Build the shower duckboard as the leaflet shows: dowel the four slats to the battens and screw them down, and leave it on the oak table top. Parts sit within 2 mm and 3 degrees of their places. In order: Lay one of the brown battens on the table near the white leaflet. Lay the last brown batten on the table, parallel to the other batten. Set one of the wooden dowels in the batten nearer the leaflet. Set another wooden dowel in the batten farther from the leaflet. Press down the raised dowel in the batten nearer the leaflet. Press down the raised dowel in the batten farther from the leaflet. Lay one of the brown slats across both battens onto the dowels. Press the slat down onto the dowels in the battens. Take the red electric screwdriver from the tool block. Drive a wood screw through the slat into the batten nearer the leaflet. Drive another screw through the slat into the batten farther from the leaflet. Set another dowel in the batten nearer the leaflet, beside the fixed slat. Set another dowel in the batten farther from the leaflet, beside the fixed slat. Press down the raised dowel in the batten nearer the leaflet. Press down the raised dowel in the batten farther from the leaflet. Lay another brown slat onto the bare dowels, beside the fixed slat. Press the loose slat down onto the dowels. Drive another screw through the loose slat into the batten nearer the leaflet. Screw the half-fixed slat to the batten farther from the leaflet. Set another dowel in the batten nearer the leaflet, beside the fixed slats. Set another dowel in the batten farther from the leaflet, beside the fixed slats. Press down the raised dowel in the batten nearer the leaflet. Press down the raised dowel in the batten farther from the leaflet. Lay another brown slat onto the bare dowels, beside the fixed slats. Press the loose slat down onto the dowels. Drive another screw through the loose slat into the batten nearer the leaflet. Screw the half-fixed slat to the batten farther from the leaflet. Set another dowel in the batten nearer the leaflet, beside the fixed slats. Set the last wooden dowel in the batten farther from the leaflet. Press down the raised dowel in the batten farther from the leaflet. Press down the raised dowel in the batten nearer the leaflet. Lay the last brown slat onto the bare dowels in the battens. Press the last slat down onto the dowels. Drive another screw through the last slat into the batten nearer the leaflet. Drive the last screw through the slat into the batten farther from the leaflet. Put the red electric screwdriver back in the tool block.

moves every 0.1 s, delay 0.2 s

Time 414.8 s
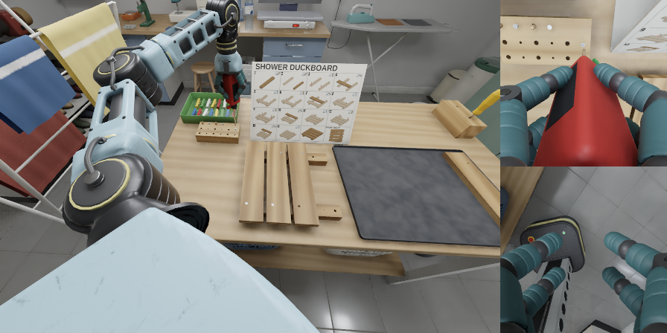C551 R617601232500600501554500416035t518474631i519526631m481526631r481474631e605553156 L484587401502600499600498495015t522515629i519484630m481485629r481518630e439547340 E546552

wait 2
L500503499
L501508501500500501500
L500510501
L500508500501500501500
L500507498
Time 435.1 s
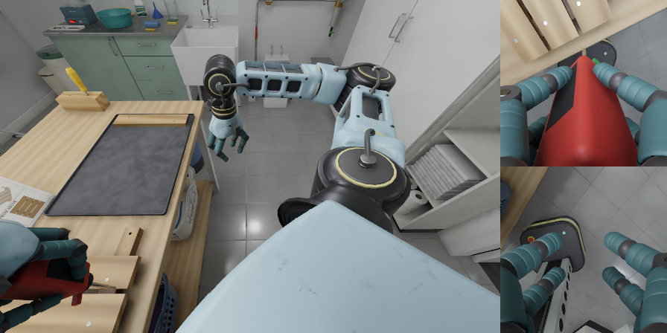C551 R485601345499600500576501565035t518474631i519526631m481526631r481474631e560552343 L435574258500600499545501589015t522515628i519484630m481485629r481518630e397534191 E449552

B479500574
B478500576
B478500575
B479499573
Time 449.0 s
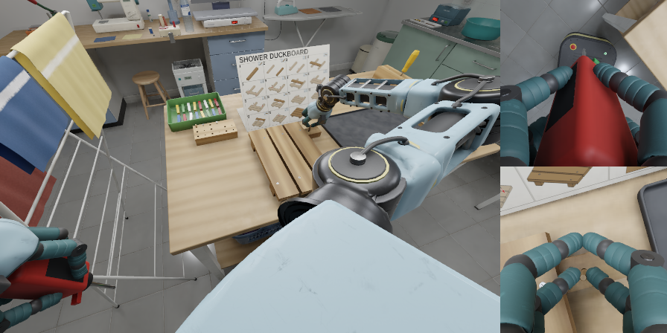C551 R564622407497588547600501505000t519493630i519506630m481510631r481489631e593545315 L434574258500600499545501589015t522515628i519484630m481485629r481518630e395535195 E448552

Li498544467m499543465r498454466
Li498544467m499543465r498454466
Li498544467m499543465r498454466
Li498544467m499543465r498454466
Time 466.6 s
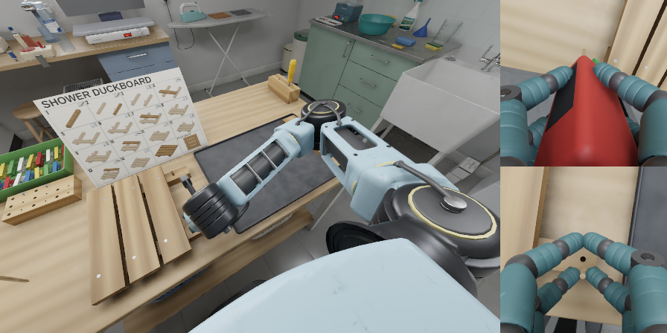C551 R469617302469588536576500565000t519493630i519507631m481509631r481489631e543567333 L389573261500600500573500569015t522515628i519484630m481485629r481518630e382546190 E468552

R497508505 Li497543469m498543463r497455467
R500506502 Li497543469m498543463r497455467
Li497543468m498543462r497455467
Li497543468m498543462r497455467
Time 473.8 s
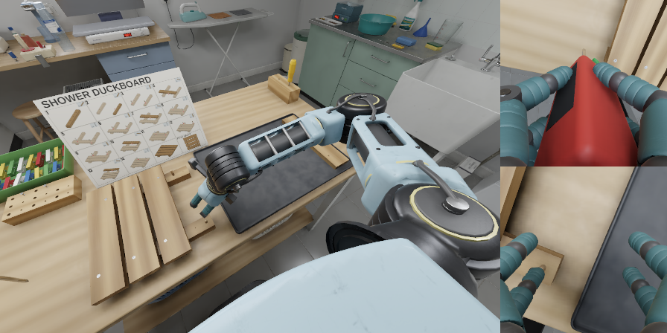C551 R473618314468592523559500581078t519453631i519547631m481546632r481453631e560563333 L389573261500600500573500569015t522515628i519484630m481485629r481518631e382546189 E468552

R489498515 Li497543469m497543463r497454467
R478496528e486494503 Li497543469m497543463r497454467
R468495540 Li497543469m497543463r497454467
R461495548 Li497543469m497543463r497454467
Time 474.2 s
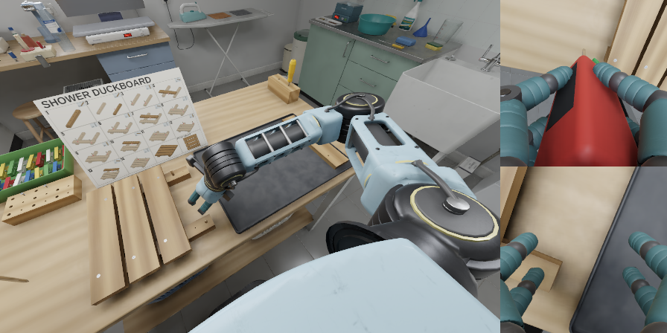C551 R469618319469592523559500581078t519453631i519547631m481546632r481453631e558562333 L389573261500600500573500569015t522515628i519484630m481485629r481518631e382546190 E468552

R457496553 Li497543469m497543463r497454467
R457498554 Li497543469m497543463r497454467
R457499554 Li497543469m497543463r497454467
R461499550 Li497543469m497543463r497454467
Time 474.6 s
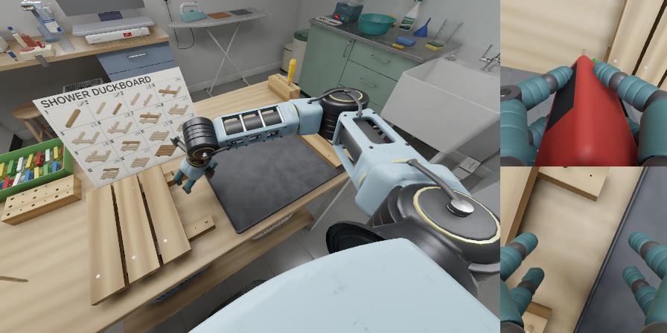C551 R455616337469593522559500581078t519453631i519547631m481546632r481453631e548561334 L389573260500600500573500569015t522515628i519484630m481485629r481518631e382546190 E468552

R466498544501500501500 Li497543469m497543463r497454467
R473498534 Li497543469m497543463r497454467
R481499525 Li497543469m497543463r497454467
R489499515 Li497543469m498543463r497454467
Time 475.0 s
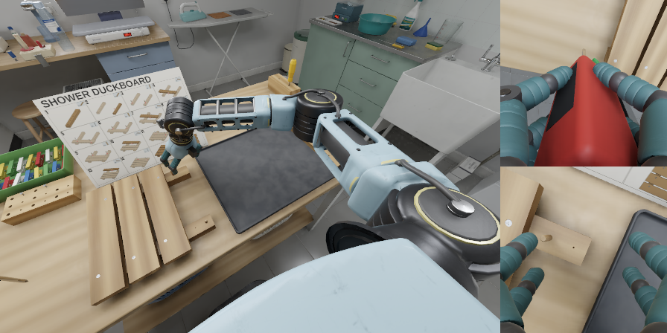C551 R443616351470593522559500581078t519453631i519547631m481546632r481453631e538561333 L389573260500600500573500569015t522515628i519484630m481485629r481518631e382546189 E468552

R495499507 Li497543469m498543463r497454467
Li497543469m498543463r497454467
R501499500 Li497543469m498543463r497454467
Li497543469m498543463r497454467
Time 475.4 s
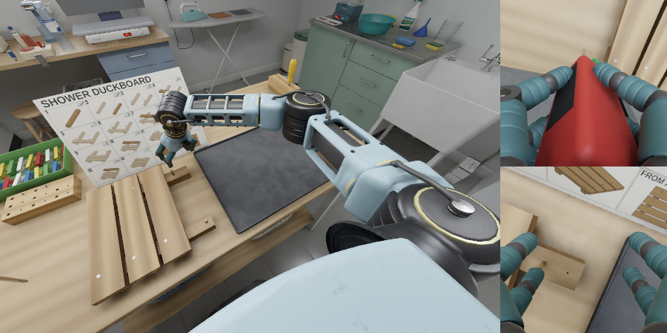C551 R438616357469592523559500581078t519453631i519547631m481546632r481453631e531561331 L389573260500600500573500569015t522515628i519484630m481485629r481518631e382546189 E468552

Li497543469m498543463r497454467
R502503500 Li497543469m498543463r497454467
R501508500500499501500 Li497543469m498543463r497454467
R501512500 Li497543469m498543463r497454467
R501513499 Li497543469m498543463r497454467
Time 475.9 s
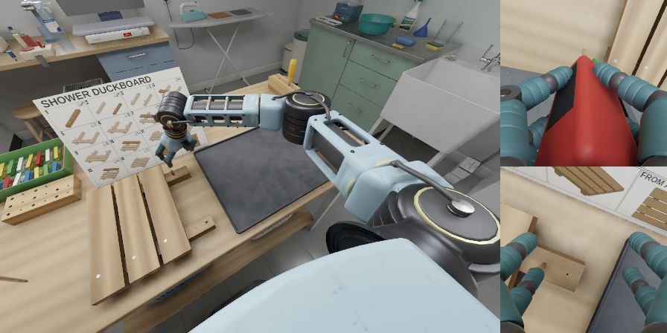C551 R438617357469592523558500581078t519453631i519547631m481546632r481453631e531561331 L389573260500600500573500569015t522515628i519484630m481485629r481518631e382546189 E468552

R501512500 Li497543469m498543463r497454467
R501512500 Li497543469m498543463r497454467
R500514500 Li497543469m498543463r497454467
R500516501 Li497543469m498543463r497454467
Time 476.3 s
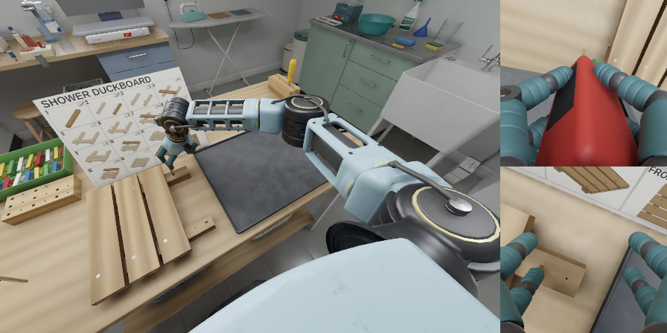C551 R437621357467592522558501581078t519453631i519547631m481546632r481453631e531563331 L389573260500600500573500569015t522515628i519484630m481485629r481518631e382546190 E468552

R500518501 Li497543469m498543463r497454467
R500520501 Li497543469m498543463r497454467
R499522501 Li497543469m498543463r497454467
R499523501r500500502 Li497543469m498543463r497454467
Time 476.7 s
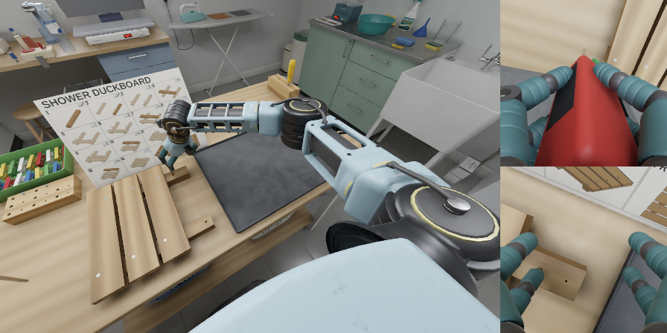C551 R437623358466592520558503582078t519453631i519547631m481546632r481453630e529565331 L388573261500600500573500569015t522515628i519484630m481485629r481518631e381546191 E468552

R499523501r500499503 Li497543469m498543462r497454467
Li497543469m498543462r497454467
Rr500499504 Li497543469m498543463r497454467
Li497543469m498543463r497454467
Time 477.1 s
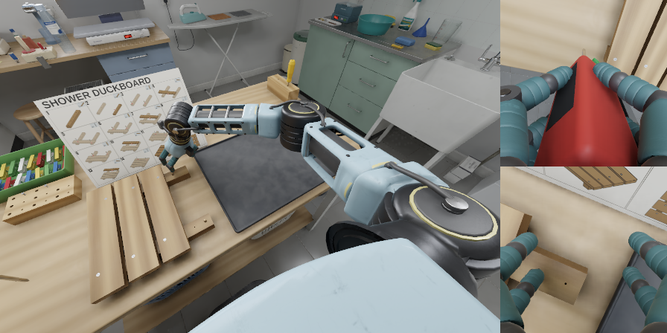C551 R436625358465592518557506582078t519453631i519547631m481546632r481453629e529566331 L388573261500600500573500569015t522515628i519484630m481485629r481518631e381546191 E468552

Rr500500504 Li497543469m498543462r497454467
Rr500500504 Li497543469m498543462r497454467
R499515501r500500504 Li497543469m498543462r497454467
R499506500 Li497543469m498543462r497454467
R499498500 Li497543469m498543462r497454467
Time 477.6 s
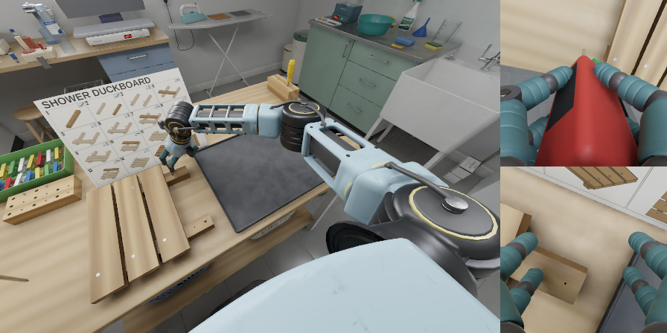C551 R436625358465592517557507582078t519453631i519547631m481546632r481452631e529566331 L388573261500600500573500569015t522515628i519484630m481485629r481518631e381546191 E468552

R500490500 Li497543469m498543462r497454467
R500484500 Li497543469m498543462r497454466
R502481499 Li497543469m498543462r497454466
R504484498r500501498 Li497543469m498543462r497454467
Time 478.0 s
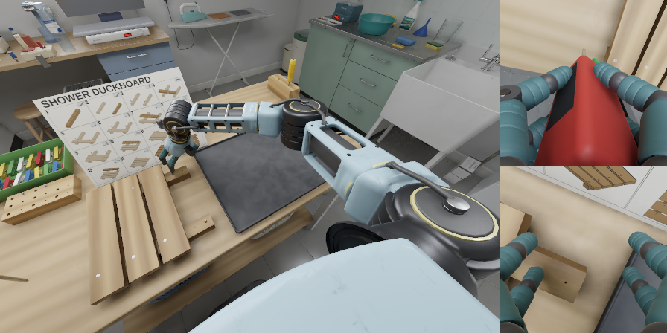C551 R437623357467592520557503582078t519453631i519547631m481546632r481452633e530563331 L388573261500600500573500569015t522515628i519484630m481485629r481518631e382546190 E468552

R504490498 Li497543469m498543462r497454467
Rr500500498 Li497543469m498543462r497454467
Li497543469m498543462r497454466
Li497543469m498543462r497454466
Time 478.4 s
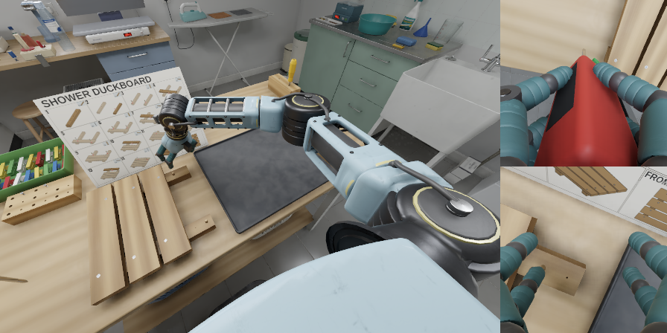C551 R438618357468592522558500582078t519453631i519547631m481546632r481453632e531562331 L389573260500600500573500569015t522515628i519484630m481485629r481518631e382546190 E468552

Li497543469m498543462r497454466
R509499501500501500500 Li497543469m498543462r497454467
R523498505499502499500 Li497543469m498543462r497454467
R540498511498503498500 Li497543469m498543462r497454466
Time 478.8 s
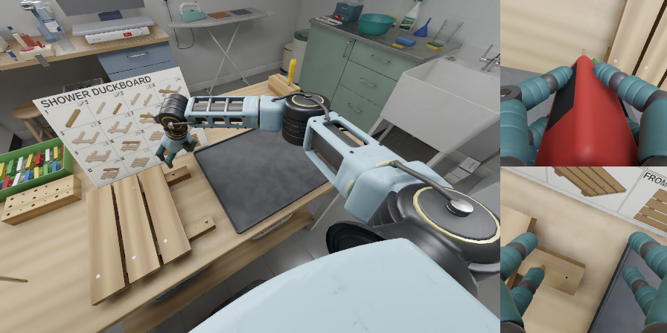C551 R438618357468592522558500581078t519453631i519547631m481546632r481453632e532562331 L389573260500600500573500569015t522515628i519484630m481485629r481518631e382546189 E468552

R555497516496505497500 Li497543469m498543462r497454466
R564497518495506496500 Li497543469m498543462r497454466
R569496519495506495500 Li497543469m498543462r497454466
R572497519495506495500 Li497543469m498543462r497454466
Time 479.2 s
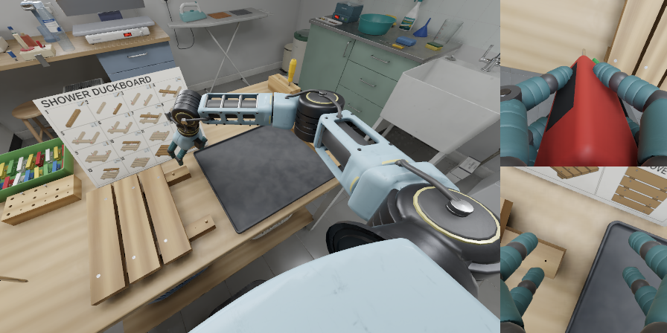C551 R452617361471593522562501579078t519453631i519547631m481546632r481453632e545561334 L389573260500600500573500569015t522515628i519484630m481485629r481518631e382546189 E468552

R572497520495506495500 Li497543469m498543462r497454466
R573498520495506495500 Li497543469m498543462r497454466
R572499520495506495500e543492491 Li497543469m498543462r497454466
R572499520495506495500 Li497543469m498543462r497454466
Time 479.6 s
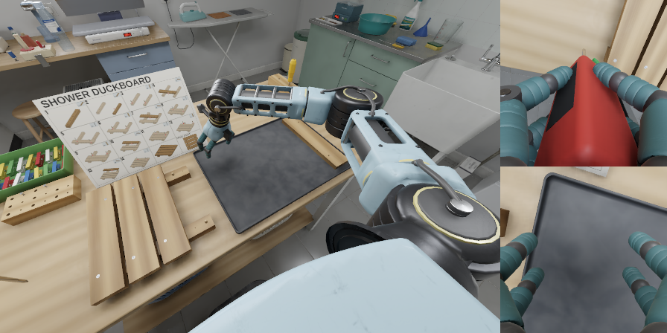C551 R476616368477596518567502574078t519453631i519547631m481546632r481453632e563559333 L389573260500600500573500569015t522515628i519484630m481485629r481518631e382546189 E468552

R572499520495507495500 Li497543469m498543462r497454466
R573500519494507495500 Li497543469m498543462r497454466
R572500519495506495500 Li497543469m498543462r497454466
R572500520495506495500 Li497543469m498543462r497454466
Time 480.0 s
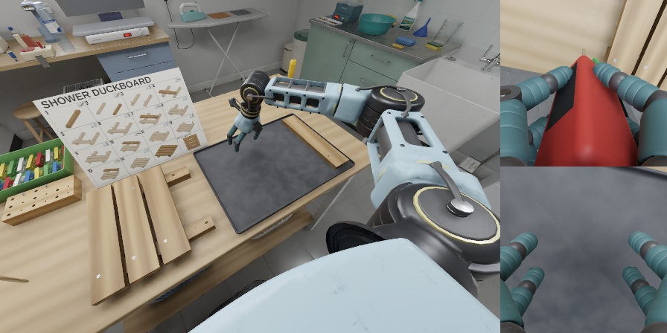C551 R498616375483597515572502569078t519453631i519547631m481546632r481453632e574558329 L389573260500600500573500569015t522515628i519484630m481485629r481518631e382546189 E468552

R572500520495506495500 Li497543469m498543462r497454466
R572500519495506495500 Li497543469m498543462r497454466
R571499519495506495500 Li497543469m498543462r497454466
R570499519496506495500 Li497543469m498543462r497454466
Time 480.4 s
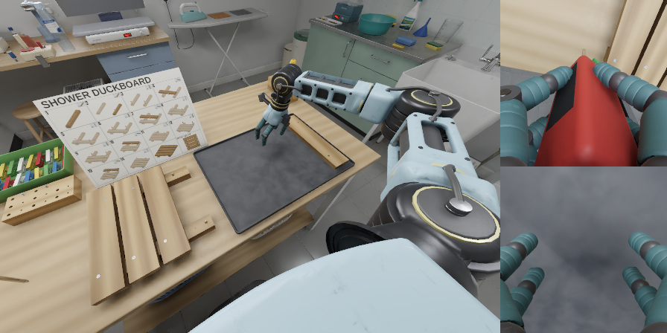C551 R526616383490599509578502563078t519453631i519547631m481546632r481453632e587556323 L389573260500600500573500569015t522515628i519484630m481485629r481518631e382546189 E468552

R569499519496506495500 Li497543469m498543462r497454466
R564500517496506495500 Li497543469m498543462r497454466
R556500515496505496500 Li497543469m498543462r497454466
R544500511498504496500 Li497543469m498543462r497454466
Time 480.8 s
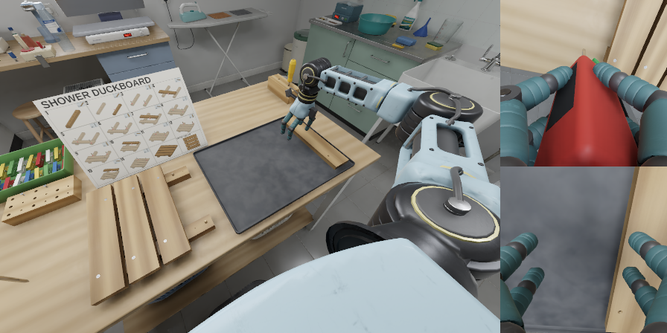C551 R547616389495600505582502558078t519453631i519547631m481546632r481453632e590556321 L389573260500600500573500569015t522515628i519484630m481485629r481518631e382546189 E468552

R532499508499503497500 Li497543469m498543462r497454466
R520499505 Li497543469m498543462r497454466
R510499502500501499500 Li497543469m498543462r497454466
Li497543469m498543462r497454466
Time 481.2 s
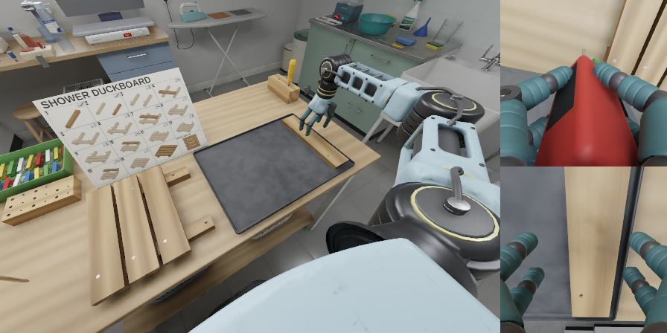C551 R564617394499600501585501553078t519453631i519547631m481546632r481453632e590556321 L388573260500600500573500569015t522515628i519484630m481485629r481518631e382546189 E468552

Li497543469m498543462r497454466
Li497543469m498543462r497454466
Li497543469m498543462r497454466
Li497543469m498543462r497454466
Li497543469m498543462r497454466
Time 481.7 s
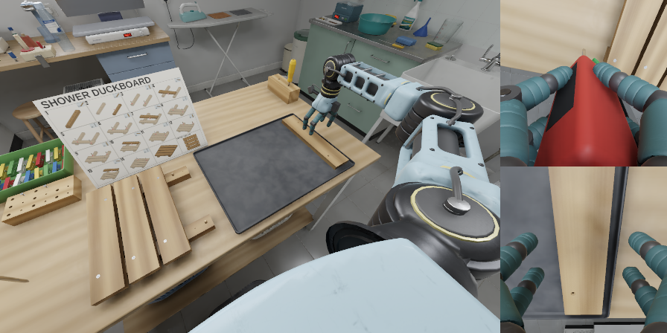C551 R567616395500600501585500553078t519453631i519547631m481546632r481453632e590556321 L389573260500600500573500569015t522515628i519484630m481485629r481518631e382546189 E468552

R499499498 Li497543469m498543462r497454466
Li497543469m498543462r497454466
Li497543469m498543462r497454466
Li497543469m498543462r497454466
Li497543469m498543462r497454466
Li497543469m498543462r497454466
R500501499 Li497543469m498543462r497454466
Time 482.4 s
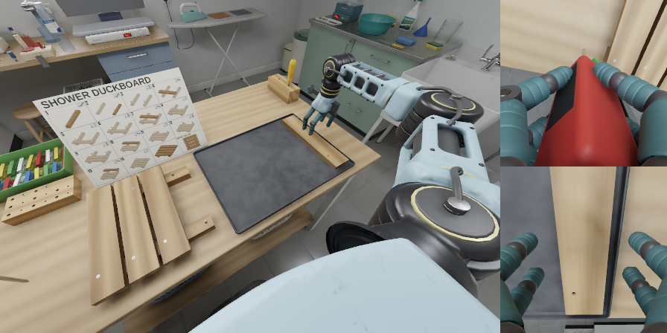C551 R567616394500600501585500553078t519453631i519547631m481546632r481453632e590556321 L389573260500600500573500569015t522515628i519484630m481485629r481518631e382546189 E468552

R499512499 Li497543469m498543462r497454466
R498524498499500500500 Li497543469m498543462r497454466
R498529498 Li497543469m498543462r497454466
R500527498 Li497543469m498543462r497454466
R500522499500501500500 Li497543469m498543462r497454466
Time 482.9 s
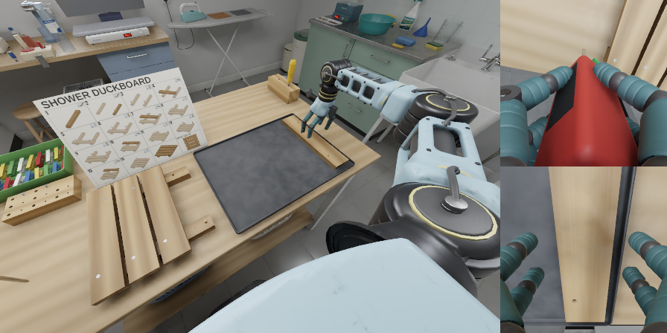C551 R566623394500600500585500553078t519453631i519547631m481546632r481453632e589558322 L388573260500600500573500569015t522515628i519484630m481485629r481518631e382546189 E468552

R500518499 Li497543469m498543462r497454466
R499514498 Li497543469m498543462r497454466
R498511497 Li497543469m498543462r497454466
R496506496 Li497543469m498543462r497454466
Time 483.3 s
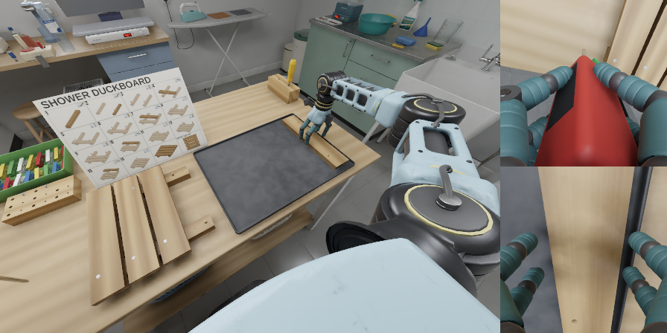C551 R566630394500600499586501552078t519453631i519547631m481546632r481453632e587560322 L389573260500600500573500569015t522515628i519484630m481485629r481518631e382546189 E468552

R494503495 Li497543469m498543462r497454466
R493501494 Li497543469m498543462r497454466
R492500494m500498500e501496499 Li497543469m498543462r497454466
R494500495500500500500i500497501m500497500 Li497543469m498543462r497454466
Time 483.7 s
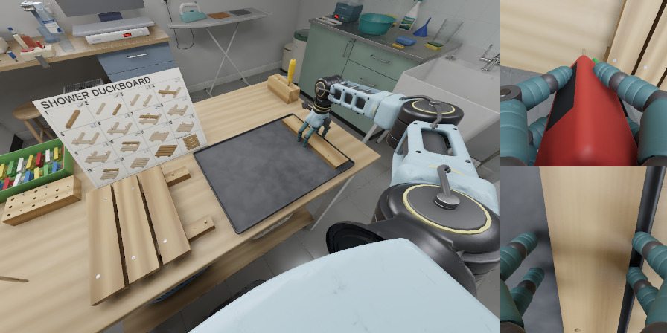C551 R564632393500600500586500552080t519453631i519549631m481549631r481453632e587560322 L388573260500600500573500569015t522515628i519484630m481485629r481518631e382546189 E468552

Rm500496500 Li497543469m498543462r497454466
Ri500496501 Li497543469m498543462r497454466
Rm500496500 Li497543469m498543462r497454466
Rm500496500 Li497543469m498543462r497454466
